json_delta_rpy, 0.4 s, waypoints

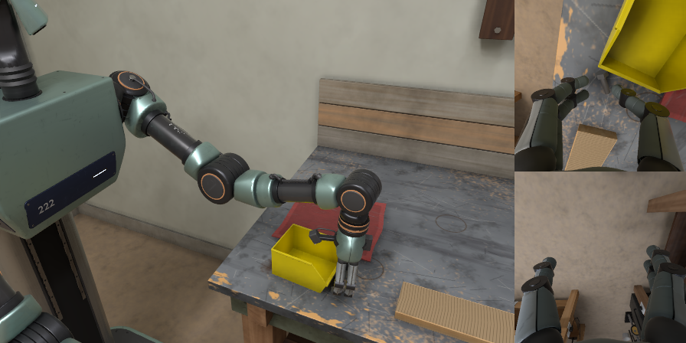R 544 -238 713, 0 0 -100, 0 100 0, 126, tips 0 -75 146, 12 74 147, -12 74 147. L 652 189 826, -7 -2 -100, -27 96 0, 33, tips 0 25 145, 12 -24 147, -12 -24 147. Camera 800 -453 1478, -41 76 -50, 89 45 -4

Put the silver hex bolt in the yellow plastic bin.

{"right": {"position": {"x": 0.2, "y": 0.1, "z": -0.1}, "rotation": {"roll": 0.0, "pitch": -0.1, "yaw": 0.0}}, "left": {"position": {"x": -1.5, "y": 0.1, "z": -31.0}, "rotation": {"roll": -0.3, "pitch": 0.1, "yaw": -2.8}, "thumb": {"thumb_x": 0.0, "thumb_y": -0.7, "thumb_z": 0.2}, "index": {"index_x": 0.0, "index_y": -0.1, "index_z": 0.2}, "middle": {"middle_x": 0.0, "middle_y": -0.1, "middle_z": 0.3}}}
